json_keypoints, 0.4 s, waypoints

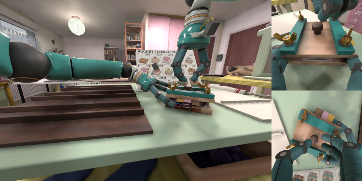R 501 -137 900, 0 0 -100, -10 100 0, 20, tips 0 -19 145, 12 19 146, -12 18 147. L 528 -105 822, -32 -85 -42, -92 38 -7, 118, tips 0 69 145, 12 -67 145, -12 -65 148. Base. Camera 184 9 924, 97 9 -23, 9 -100 0
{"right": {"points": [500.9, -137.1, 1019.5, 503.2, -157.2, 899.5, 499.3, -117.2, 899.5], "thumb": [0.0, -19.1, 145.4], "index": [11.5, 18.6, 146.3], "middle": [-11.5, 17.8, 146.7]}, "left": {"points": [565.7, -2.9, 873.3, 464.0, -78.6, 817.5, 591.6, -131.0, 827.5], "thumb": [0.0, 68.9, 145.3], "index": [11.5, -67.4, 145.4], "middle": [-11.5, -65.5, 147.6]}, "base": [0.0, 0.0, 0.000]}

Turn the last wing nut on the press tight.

{"right": {"points": [493.0, -118.4, 1019.9, 510.1, -129.6, 899.9, 476.5, -106.7, 899.9], "index": [11.5, 18.4, 146.3], "middle": [-11.5, 17.6, 146.9]}, "left": {"points": [564.8, -3.2, 870.7, 469.9, -81.6, 815.3, 583.9, -128.5, 824.1], "thumb": [0.0, 37.7, 148.8], "index": [11.5, -55.7, 147.8], "middle": [-11.5, -34.1, 150.5]}, "base": [0.0, -0.1, 0.000]}
